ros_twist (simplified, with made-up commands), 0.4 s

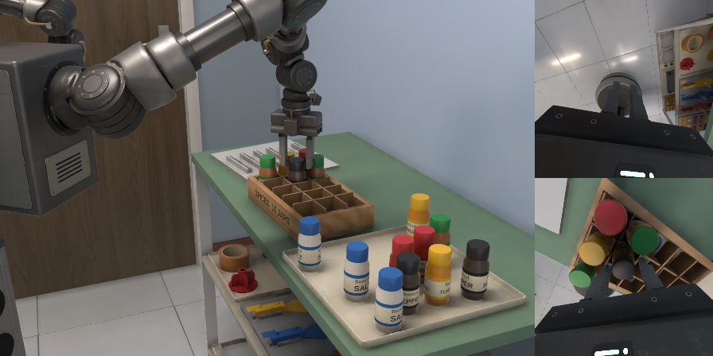R 491 -467 890, 0 0 -100, -2 -100 0, 50. L 527 168 931, 0 0 -100, 19 -98 0, 16. Base. Camera -790 -868 1375, 87 32 -36, 34 -94 -2

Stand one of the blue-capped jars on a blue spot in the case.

right_twist: {linear: {x: -0.017, y: -0.007, z: 0.072}, angular: {x: 0.00, y: 0.00, z: 0.00}}
right_gripper: {position: 0.050}
left_twist: {linear: {x: 0.000, y: 0.000, z: 0.000}, angular: {x: 0.00, y: 0.00, z: 0.00}}
left_gripper: {position: 0.016}
cmd_vel: {linear: {x: 0.000, y: 0.000}, angular: {z: 0.000}}
